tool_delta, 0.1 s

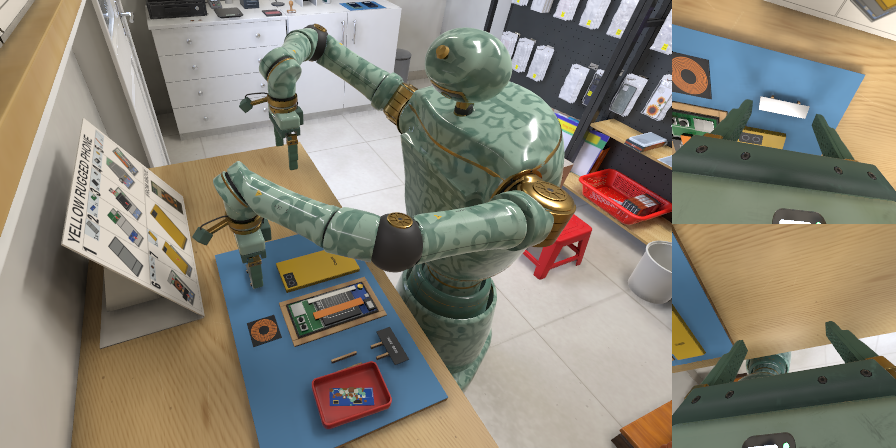R -113 518 846, 0 100 0, -38 0 92, 110. L -161 616 546, -1 100 0, -38 0 93, 84. Base. Camera 667, 2 67 74, 100 -3 0

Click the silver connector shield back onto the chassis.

R500500500 L500501506500500500500 B500500500
